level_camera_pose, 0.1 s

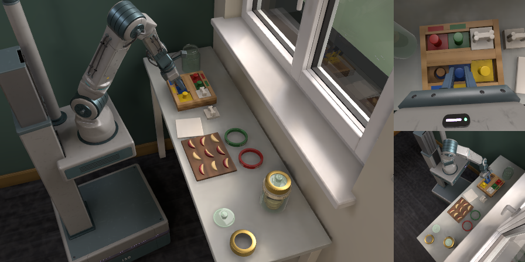R -75 1023 1302, 42 90 13, 31 0 -95, 23. Base. Camera 1079, 0 71 70, 100 1 0
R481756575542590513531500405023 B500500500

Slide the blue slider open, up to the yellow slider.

R481756575542590513531500405033
